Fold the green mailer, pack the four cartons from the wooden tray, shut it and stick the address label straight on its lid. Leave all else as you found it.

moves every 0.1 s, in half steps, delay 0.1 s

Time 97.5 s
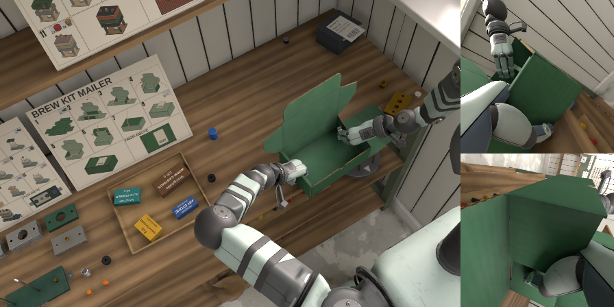C559 R557791431458564564416500445000t512535603i516545605m503544604r490543602e613696406 L519794394510599514417516446008t512472604i517452604m503451605r489452602e469708326

hold
hold
Lm500499500
Rt505527485m501495498 L501528496t501494499i500501500m499500500r500501500
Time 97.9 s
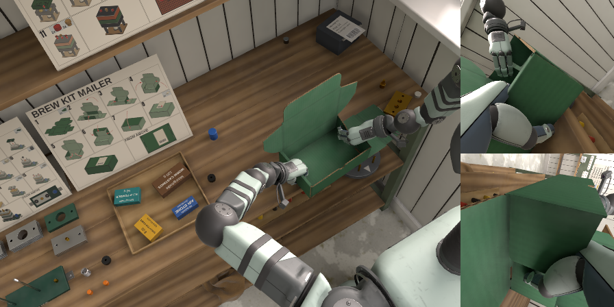C559 R557791431458564564416500445000t512535603i516545605m503544604r490543602e613696406 L519795395508599512417514446009t513473604i517452604m504451605r489452602e470707327

R504512501t505524487i500484492m501496498r501495498 L501520498499500502500t501488497i500504499m500502499
R504510501t504522489i500485493m501497499r501496498 L501510498501500504500t502482494i500508497m500504498r500502499
R504506499t504521490i500486494m500498500 L503500497503500505500t502480493i500509497r500503499
R506504498t504520491i500487494 L503492497503502505500m500503499
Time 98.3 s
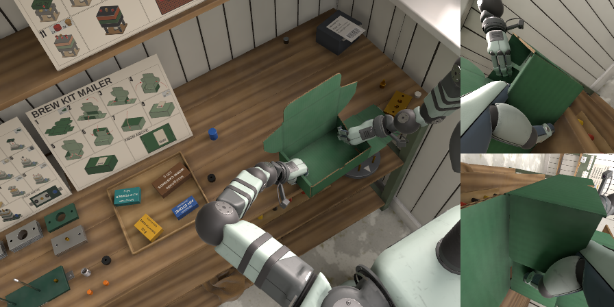C559 R557791431458564564416500445000t512535603i517545605m504545604r490543602e613696406 L518795395506599512417512445007t513472604i518452604m504452604r489452602e470706327

R504504493500504500500t503519491m500498499r500497499 L498490501503506503500i499506498
R503504487500508500500t503519492 L490492501502510501500r501503499
R499506482500510500500t503519492 L486496502502510499500i499507497
R499506480499510498500t503518492 L484498502501510498500
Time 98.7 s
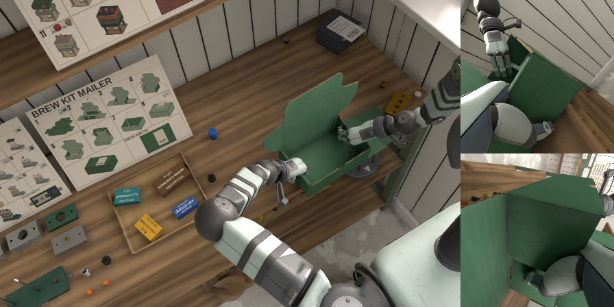C559 R557791431460564565415500448000t513534603i519545605m504545604r490543602e614695406 L517794395503599513415509449005t514470604i517453604m503452604r489453602e470704327

R499506480499510498500m500499500 L485498500501512498500
R497506482500510500500 L486498502502512499500
R499506488 L492498500
L498500499
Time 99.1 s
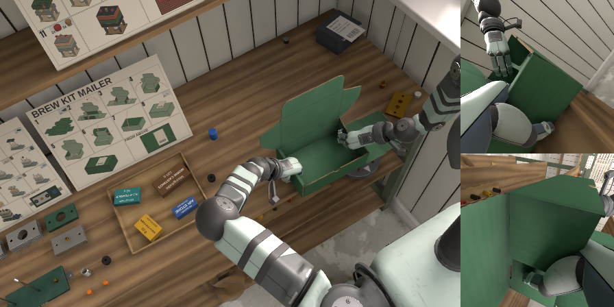C559 R557791427466564569411500455000t513534604i519544605m504545604r490543602e613694406 L514793396504599513411509456005t513471604i517453604m503453604r490453602e471704328

Lt500483493
Lm500503498
L499498498 B500501500
B500509500
